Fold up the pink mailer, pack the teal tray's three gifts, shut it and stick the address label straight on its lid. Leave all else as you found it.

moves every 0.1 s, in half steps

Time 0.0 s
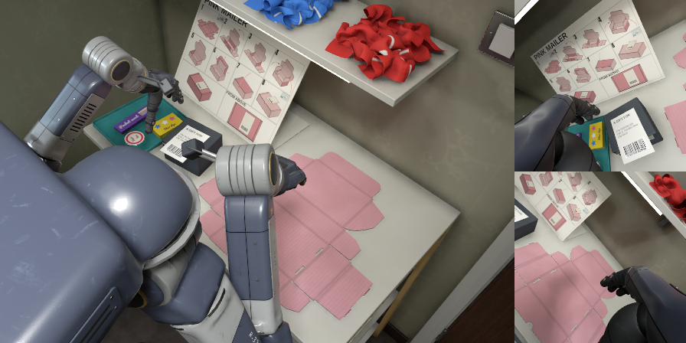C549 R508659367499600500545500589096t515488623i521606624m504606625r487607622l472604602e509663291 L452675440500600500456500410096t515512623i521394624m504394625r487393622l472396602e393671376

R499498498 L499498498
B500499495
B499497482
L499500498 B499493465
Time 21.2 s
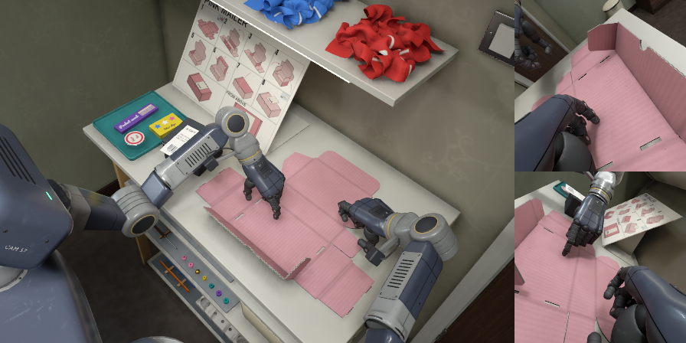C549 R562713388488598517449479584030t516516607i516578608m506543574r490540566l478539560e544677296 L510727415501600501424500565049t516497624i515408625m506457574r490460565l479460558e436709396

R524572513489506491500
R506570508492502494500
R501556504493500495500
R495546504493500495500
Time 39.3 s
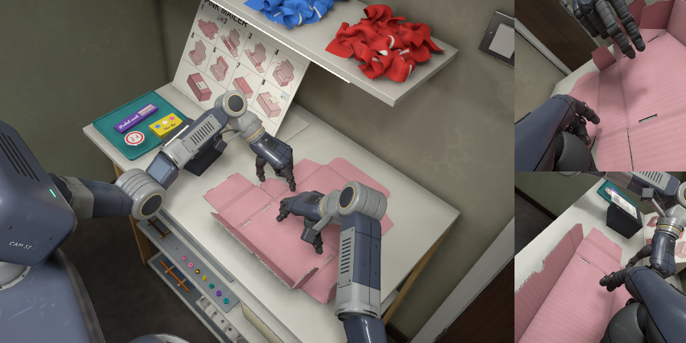C549 R531712387501600498435502576096t515488623i523606624m506606625r490540566l478539560e545675295 L520726433517598490415520549050t515498624i515408626m506457574r490460566l479460559e439702402

L500504494
hold
hold
R497498497
L499504496499500498500
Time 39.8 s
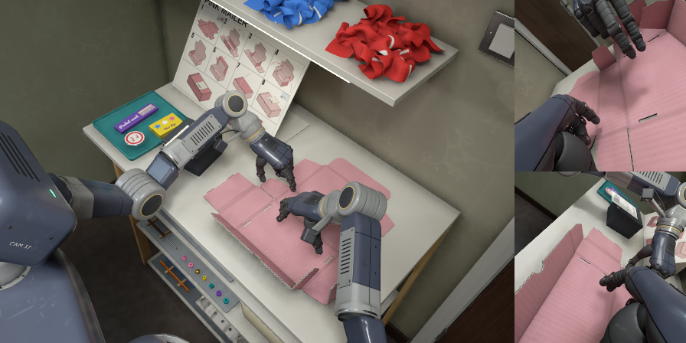C549 R531712386501600498435502576096t515488623i523606624m506606625r490540566l478539560e545676295 L520726433518598490415520549050t515497624i515408626m506457574r490460566l479460559e439702402

Lt501498501
R499498498
hold
Li500499500
R499504498 L493492495t500496497i500506494
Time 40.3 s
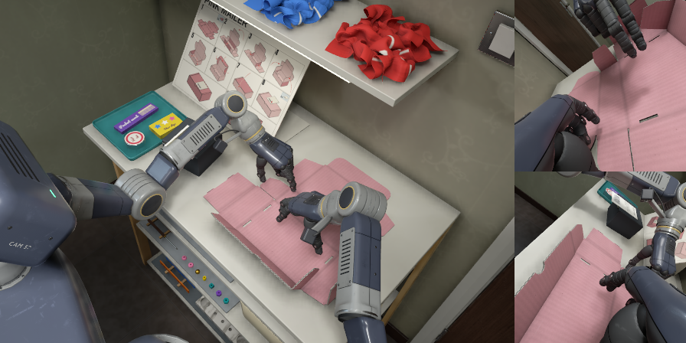C549 R530712386501600498435502576096t515488623i523606624m506606625r490540566l478539560e545676295 L520725433518598490415520549049t515497625i514408626m506457574r490460566l479460559e439702402

R497510500 L484470493t500491490i500510487
R494518500 L469440485t500489483i501512483
R494524500500502500500e497508497 L451420468t501492489i501505494
R494528500 L439426450497498497500t500495499i501506499m500500498r500500498l500500499
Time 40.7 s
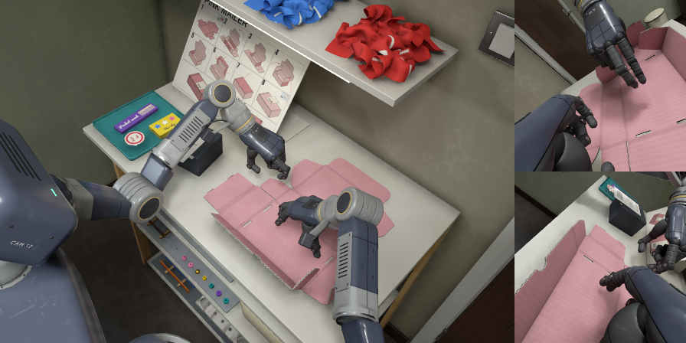C549 R530717387501600498435502576096t515488623i523606624m506606625r490540566l478539560e545677294 L512712427519598490416522549030t516485611i515421612m506457574r490460566l479460559e438704401

R494530500502502499500 L433446437496496493500t500499496i501501497m501500500r499500500l500501500
R494532500 L428474428492494488500t499496498i500505497m500500499r500500499l500500499
R494530500500502500500 L424504417489490481500t500490496i501508497m500500497r500500497l500500498
R494526500 L422522412486488478500t501487496i502512496l501499497
